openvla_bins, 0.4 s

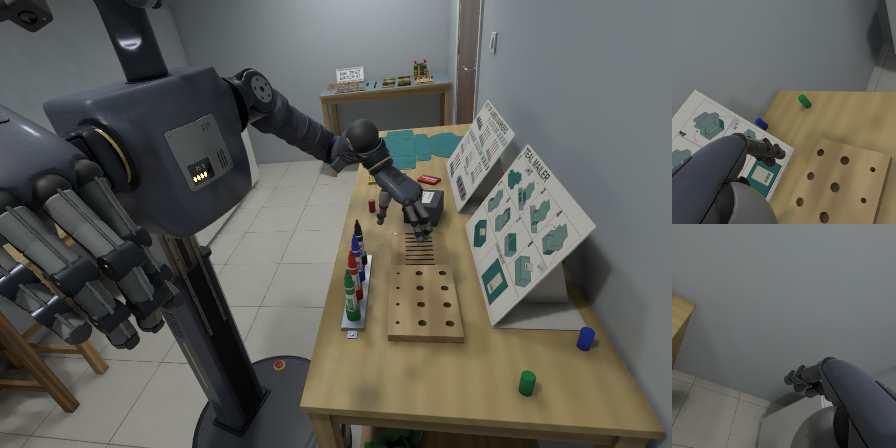R -161 39 244, 13 85 52, 90 12 -42, 96, tips 15 -12 123, 21 106 124, 4 106 125, -13 107 122, -28 104 102. L 146 9 809, 14 85 52, -70 -29 65, 96, tips 15 12 123, 24 -106 124, 6 -107 125, -10 -40 66, -21 -39 60. Base. Camera 657, -13 -85 -52

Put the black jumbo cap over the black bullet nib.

128 128 128 128 128 128 255 128 128 128 128 128 128 128 128 128 128 128 128 128 128 128 134 123 134 128 128 128 221 128 118 129 128 141 129 128 138 128 128 128 128 128 128 128 128 128 128
